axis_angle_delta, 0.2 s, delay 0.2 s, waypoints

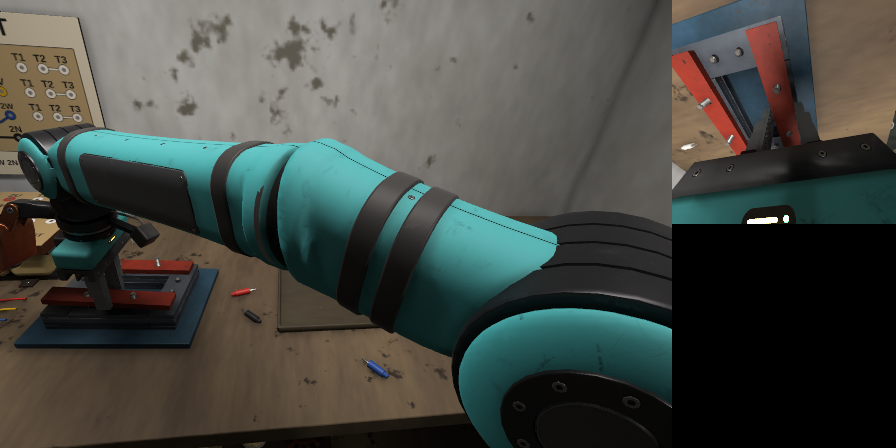R 445 784 75, 4 6 -100, -98 -17 -5, 30. Camera 53 405 465, 87 6 -48, 11 -99 7

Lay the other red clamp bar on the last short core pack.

position: 0.0 0.0 -1.0; rotation: -0.84 0.54 0.00 3.2; gripper: 0.0
